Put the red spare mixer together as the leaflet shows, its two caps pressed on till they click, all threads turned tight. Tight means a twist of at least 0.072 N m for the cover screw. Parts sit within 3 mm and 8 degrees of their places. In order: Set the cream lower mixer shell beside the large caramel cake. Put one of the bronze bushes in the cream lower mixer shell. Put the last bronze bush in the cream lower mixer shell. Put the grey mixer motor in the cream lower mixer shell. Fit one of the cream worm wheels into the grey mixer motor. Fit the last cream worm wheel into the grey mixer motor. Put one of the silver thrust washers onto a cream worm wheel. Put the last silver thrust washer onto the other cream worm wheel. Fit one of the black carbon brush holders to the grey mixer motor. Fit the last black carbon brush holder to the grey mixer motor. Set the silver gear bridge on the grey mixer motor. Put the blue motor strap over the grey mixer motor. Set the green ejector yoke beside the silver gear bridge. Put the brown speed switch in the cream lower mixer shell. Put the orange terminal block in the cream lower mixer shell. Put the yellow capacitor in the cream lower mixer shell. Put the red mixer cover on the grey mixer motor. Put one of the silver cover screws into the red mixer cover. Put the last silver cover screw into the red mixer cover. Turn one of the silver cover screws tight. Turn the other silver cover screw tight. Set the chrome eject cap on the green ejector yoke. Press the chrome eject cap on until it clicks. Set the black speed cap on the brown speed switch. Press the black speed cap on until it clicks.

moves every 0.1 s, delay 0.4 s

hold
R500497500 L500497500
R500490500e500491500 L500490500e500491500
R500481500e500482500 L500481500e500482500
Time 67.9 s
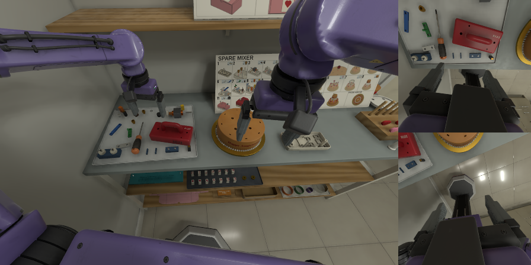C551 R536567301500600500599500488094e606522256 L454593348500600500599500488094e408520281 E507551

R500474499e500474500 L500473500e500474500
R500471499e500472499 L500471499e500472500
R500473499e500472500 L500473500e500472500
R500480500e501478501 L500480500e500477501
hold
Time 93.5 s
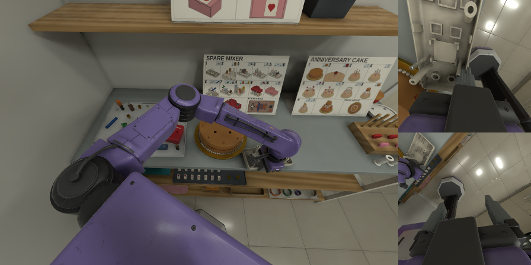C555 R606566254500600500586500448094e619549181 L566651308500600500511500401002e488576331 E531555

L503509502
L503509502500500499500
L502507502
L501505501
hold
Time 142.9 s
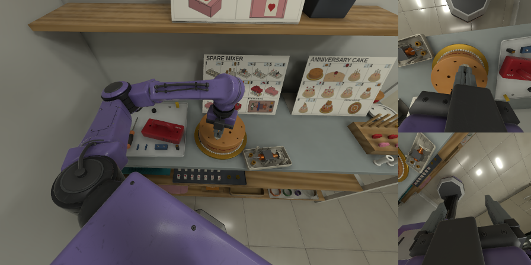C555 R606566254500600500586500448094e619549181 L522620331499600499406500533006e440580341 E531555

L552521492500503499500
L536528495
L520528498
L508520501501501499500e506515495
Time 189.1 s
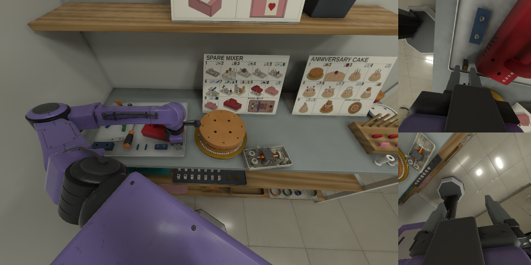C555 R606565254500600500586500448094e619548181 L477647334500600500495500600024e396581317 E531555

hold
hold
L500494500
L500487500
L502473500500499500500
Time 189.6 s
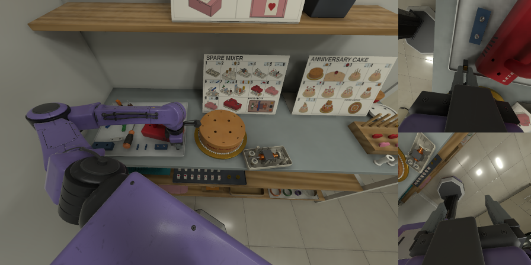C555 R606565254500600500586500448094e619548181 L477648334500600500495500600011e396581317 E531555

L505462499500497500500
L514453499500490500500
L524450499500483500500
L536455499499478500500
L546462499499476500500
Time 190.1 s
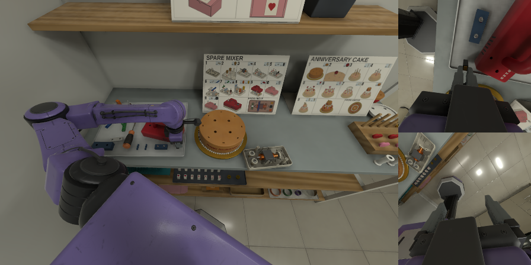C555 R606565254500600500586500448094e619548181 L477644334500600500495500600011e395580317 E531555

L555473498500475500500
L560482497500475500500
L562490496500475500500
L563495496500475500500
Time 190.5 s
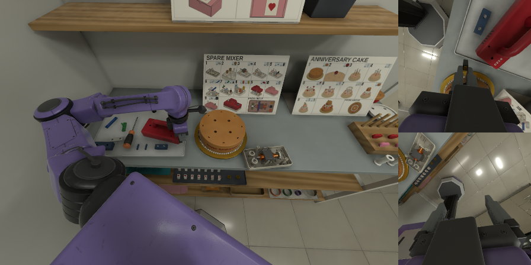C555 R606565254500600500586500448094e619549181 L482630334500600500482500598011e401581322 E531555

L563499496500475500500
L563500497501474499500
L563500497501474499500e562497509
L564500497501474499500
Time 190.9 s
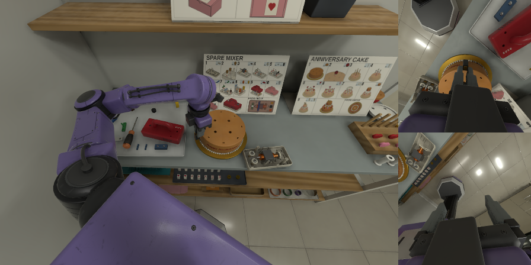C555 R606565254500600500586500448094e619548181 L500621334500600500455500590011e420583335 E531555

L564501497500475499500
L564501497500475499500
L564501497500475498500e560494492
L563500497500474498500e560494488
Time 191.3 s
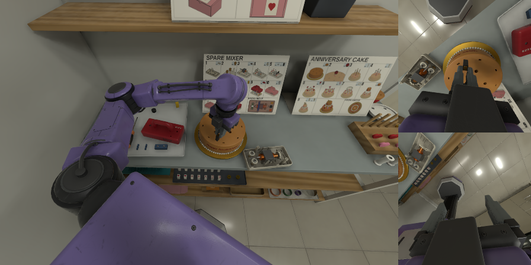C555 R606565254500600500586500448094e619549181 L523620332499600500429500570011e442581341 E531555

L563501497500474498500e557494484
L563501497500474499500e558491479
L564501497501475499500e558491473
L563503498501475499500e558493467
